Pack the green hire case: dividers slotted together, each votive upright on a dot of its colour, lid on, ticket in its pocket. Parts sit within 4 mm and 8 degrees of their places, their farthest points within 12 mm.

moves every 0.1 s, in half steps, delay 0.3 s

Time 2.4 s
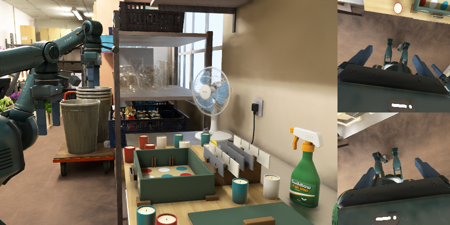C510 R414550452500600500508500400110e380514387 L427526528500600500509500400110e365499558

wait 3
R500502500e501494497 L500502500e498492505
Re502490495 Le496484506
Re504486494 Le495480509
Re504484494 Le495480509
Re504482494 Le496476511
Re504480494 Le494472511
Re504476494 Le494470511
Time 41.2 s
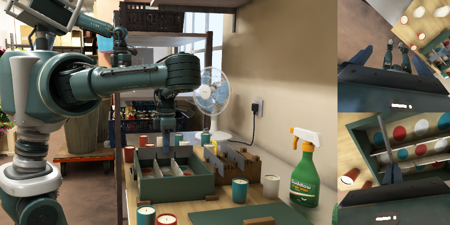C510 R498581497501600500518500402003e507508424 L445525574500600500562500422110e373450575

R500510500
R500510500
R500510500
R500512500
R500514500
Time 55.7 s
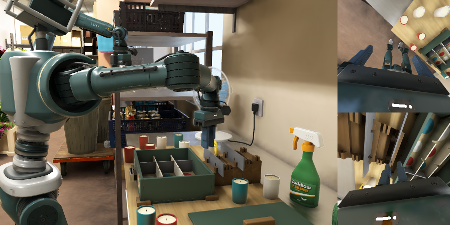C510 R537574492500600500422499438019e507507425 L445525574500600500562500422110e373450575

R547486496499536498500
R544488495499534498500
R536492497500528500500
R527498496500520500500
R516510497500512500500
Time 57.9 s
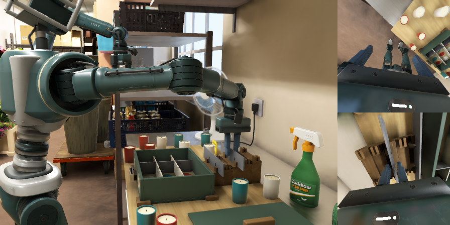C510 R555581490500600499402500481019e510510432 L445525574500600500562500422110e373449575

hold
hold
hold
hold
R500498500
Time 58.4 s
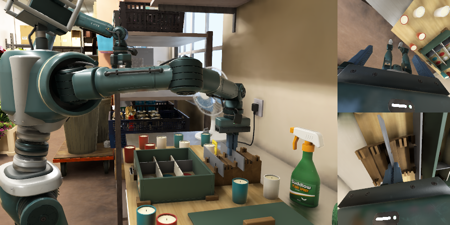C510 R555580489501600499402500481003e510510432 L445525574500600500562500422110e373449575

R500486500
R500472500
R493456499500494500500
R483450497500486500500
R471464494500476500500
R461486491498468501500
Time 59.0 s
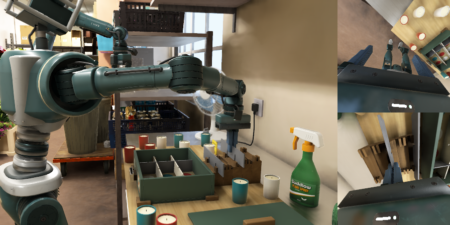C510 R555576489500600499402500481003e509509431 L445525574500600500562500422110e373449575

R456500490498462501500
R454502490501462502500
R454500490501462502500
R454500490500462500500
R454500490500462500500e491498476
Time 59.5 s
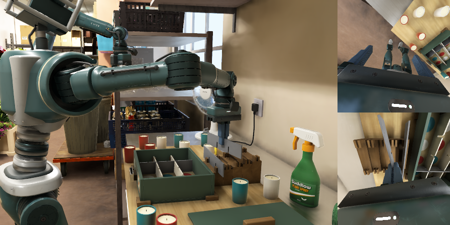C510 R546571488501600499410500456003e508507425 L445525574500600500562500422110e373449575

R454500490500462500500e491494480
R454500490498462501500
R454500490499462503500
R454500490501462502500
R454502490500462500500
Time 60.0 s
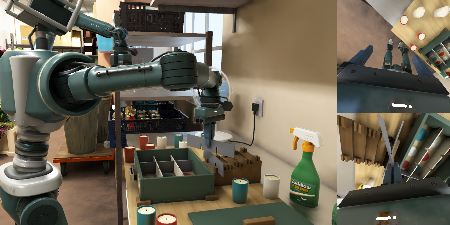C510 R532571485501600499434500425003e504507417 L445526574500600500562500422110e373450575

R454500490500464500500
R454500490500464500500
R454500490498462501500
R456500490498462501500
R456500490501462502500
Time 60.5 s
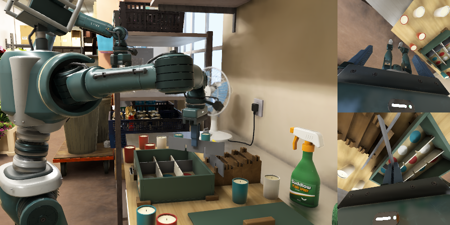C510 R521571483501600500460500409003e502508412 L445525574500600500562500422110e373450575

R454502490501462502500
R454502490500462500500
R456500491500464500500
R464500492498470501500
R469502494498474501500
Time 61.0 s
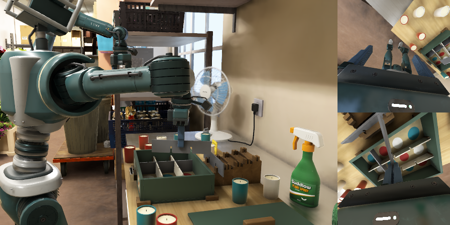C510 R509571481501600499494499400003e500510407 L445525574500600500562500422110e373450575

R479508497500482500500
R488512497501490502500
R495514498
R497516499500498500500
R500516500e501496502
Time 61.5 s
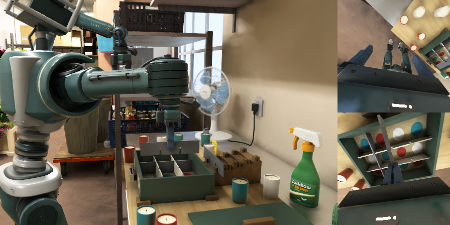C510 R501572480501600499518499402003e499511405 L445525574500600500562500422110e373450575

R500514500
R501508502
hold
R500500500
hold
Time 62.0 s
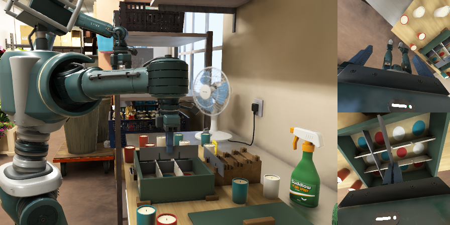C510 R501576480501600499519499402003e499511406 L445525574500600500562500422110e373450575

hold
R500502500
R500506500
R499510498503500501500
R499512498
R500512500
R500510500
R500510500
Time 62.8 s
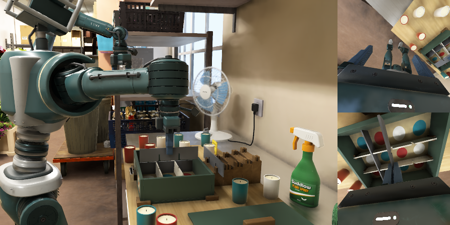C510 R501577480501600500519500402003e499511405 L445525574500600500562500422110e373450575

R500510500
R500512500
R500512500
R500512500
R500512500
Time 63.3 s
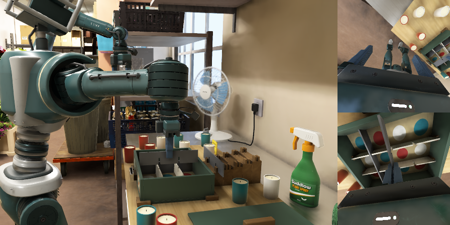C510 R501580479500600500519500402003e499512405 L445525574500600500562500422110e373450575

R500512500
R500510500
R500510500
R498512501
R500512500
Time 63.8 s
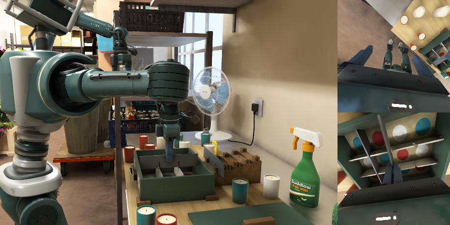C510 R501583479500600500519500402003e499513406 L445525574500600500562500422110e373450575

R500512500
R500514500
R500516500
R500514500
R500514500
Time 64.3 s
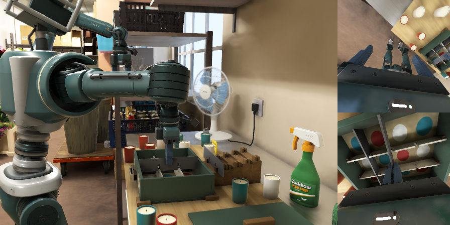C510 R500586479501600500519500402003e499513406 L445525574500600500562500422110e373450575

R500516500
R500518500
R500516500
R500516500
R500516500
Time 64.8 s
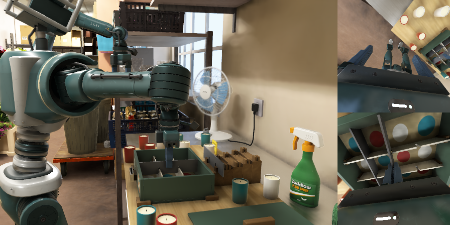C510 R501588479501600500519500402003e500514407 L445525574500600500562500422110e373450575

R500516500
R500516500
R500516500
R500516500
R500516500
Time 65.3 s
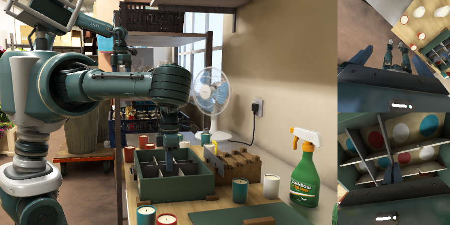C510 R501591480501600500519500402003e500515407 L445525574500600500562500422110e373450575

R500516500
R500516500
R500514500
hold
R500512500
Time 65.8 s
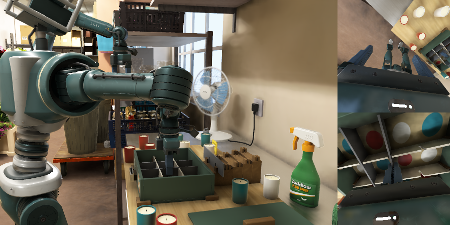C510 R501594480501600500519500402003e501516408 L445525574500600500562500422110e373450575

R500508500
R500506500
R500502500
R500500500
hold
hold
R500500500500500500516
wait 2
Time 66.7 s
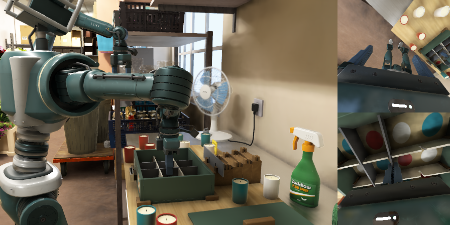C510 R501594480501600500519500402003e501516408 L445525574500600500562500422110e373450575

hold
R500494500
R500480500
R503466501500504500500
R510458502500512500500e496486495
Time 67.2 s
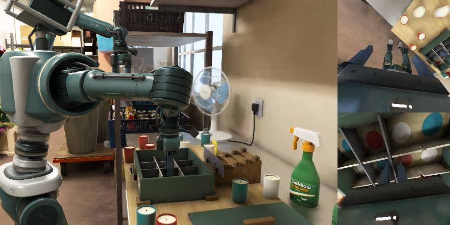C510 R501594480501600500519500402019e501516408 L445525574500600500562500422110e373450575

R520460504498524501500e499484498
R528470505498532501500e502488504
R531480506500536500500e502492504
R532486507500538500500
R532488507500540500500
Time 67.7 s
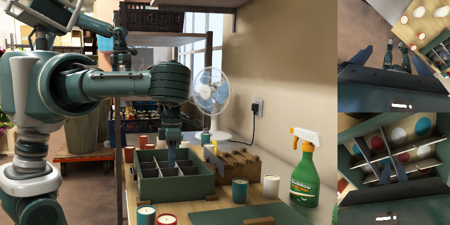C510 R504585480500600500503500400019e500513407 L445525574500600500562500422110e373450575

R532488507500540500500
R532490507500538500500
R534490507500538500500
R534488507500538500500
R532488507500540500500
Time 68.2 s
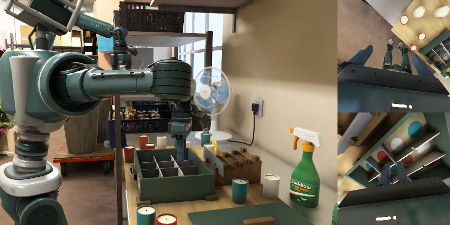C510 R513581482500600500468500405019e501512409 L445525574500600500562500422110e373450575

R532488507499538498500
R532488507499538498500
R532488507500538500500
R534490507500538500500e506490513
R534490507500538500500e506486517
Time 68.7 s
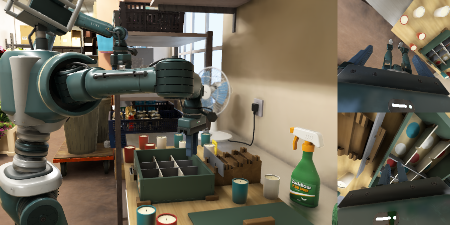C510 R520578483501600500440500420019e502511411 L445525574500600500562500422110e373450575

R532488507500540500500e506488517
R532488507500540500500e506498513
R532486507500538500500e506498513
R533490505500536500500e506492517
R531492506499536498500e505492515
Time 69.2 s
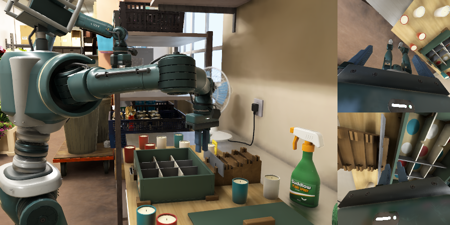C510 R530575485500600500414500449019e504509416 L445525574500600500562500421110e373450575

R527492507499532498500e505494515
R520496504500526500500e504502509
R514504502500518500500e503502507
R509514500
R503518501500502500500
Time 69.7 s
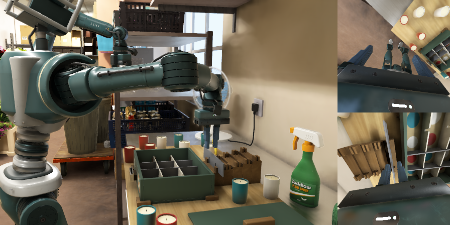C510 R537573486500600499403500475019e505507419 L445526574500600500562500422110e373450575

hold
hold
R500500500
hold
hold
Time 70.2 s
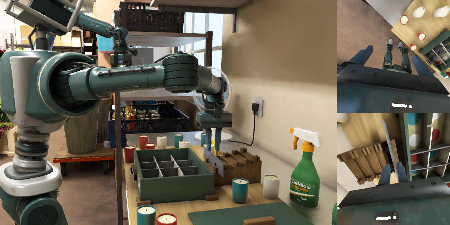C510 R538575486500600499402500481019e506508420 L445525574500600500562500422110e373450575

R500508500
R500518500
R500530500
R500536500
R500532500
R501524502
R500514500
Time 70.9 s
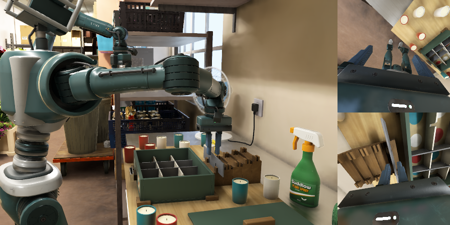C510 R538580486500600499402500481019e506509421 L445525574500600500562500422110e373450575

hold
hold
R500500500500500500481
hold
hold
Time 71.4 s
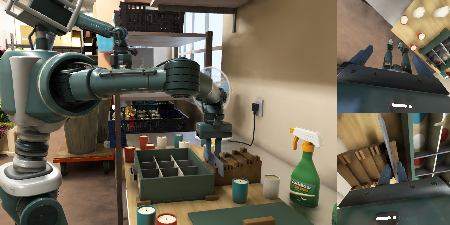C510 R538584486500600499402500481019e507511421 L445525574500600500562500422110e373450575

hold
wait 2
R500496500
R500484500
R500472500
R494460496500494500500
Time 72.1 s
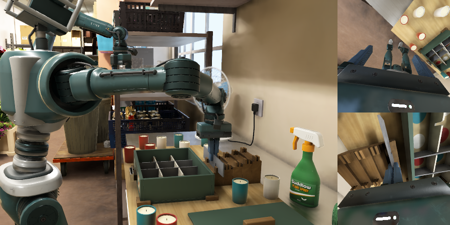C510 R538584486500600499402500481003e507511421 L445525574500600500562500422110e373450575

R487456491500484500500
R480464485500474500500
R475478483500466500500
R473490479500464500500
R471496480500462500500
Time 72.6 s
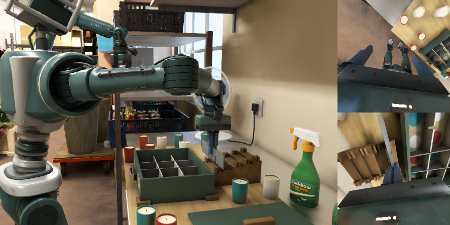C510 R537576485500600499404500474003e505509418 L445525574500600500562500422110e373450575

R470498478500462500500
R471496480498462501500
R471496480498462501500
R471496480500462500500e486500474
R470498478500462500500e485498476
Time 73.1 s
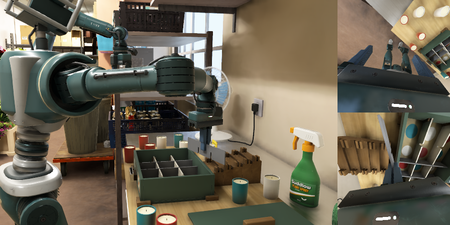C510 R530574481501600500416500446003e502510412 L445525574500600500562500422110e373450575

R471498480501462502500
R471498480501464502500
R473496479500464500500
R472496478498462501500
R471496480498462501500
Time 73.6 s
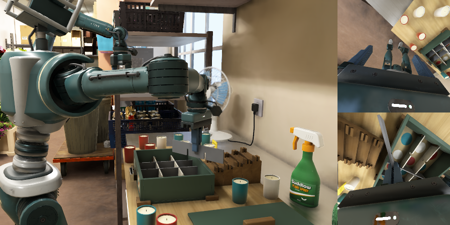C510 R521573475500600500442500418003e497511404 L445526574500600500562500422110e373450575

R471498480500462500500
R473498479500462500500
R473496479500464500500
R471496480500464500500
R471498480500464500500
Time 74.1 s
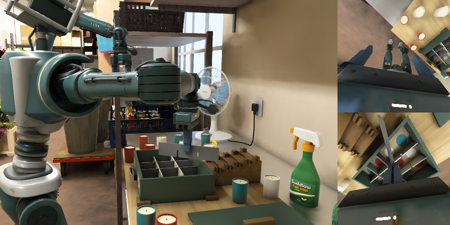C510 R514572470501600499470499405003e494513399 L445525574500600500562500422110e373450575

R471500480498464501500
R476500482498468501500
R481502487501474502500
R487506491501482502500
R491508495500490500500
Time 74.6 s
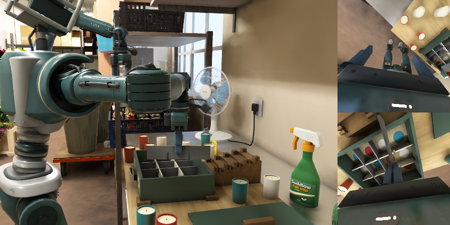C510 R506571465501600499507499400003e488517392 L445525574500600500562500422110e373450575

R497512497
R499514498
R500516500
R500514500500500500500
R500510500
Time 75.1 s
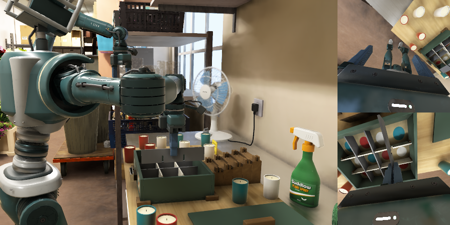C510 R504573463501600499518499402003e486518390 L445525574500600500562500422110e373450575

hold
R500500500
hold
hold
R500502500
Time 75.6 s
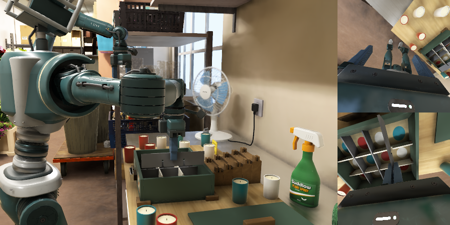C510 R504576463501600499518499402003e486518390 L445525574500600500562500422110e373450575

R500506500
R497510499
R498512501
R500512500
R500510500
R500510500
R500510500
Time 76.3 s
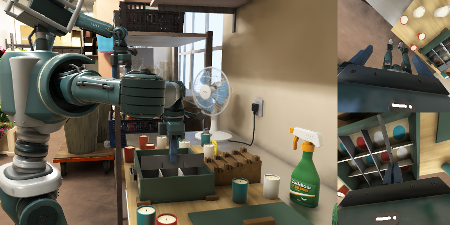C510 R503578463500600499518499402003e486518390 L445525574500600500562500422110e373450575

R500512500
R500512500
R500512500
R500512500
R500512500
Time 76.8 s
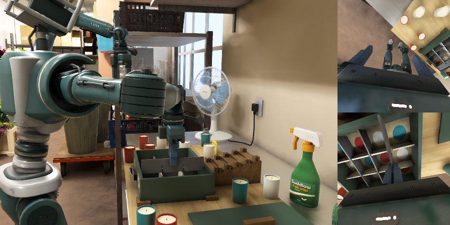C510 R503581463501600499518499402003e486518391 L445525574500600500562500422110e373450575

R500510500
R500510500
R500512500
R500512500
R500512500
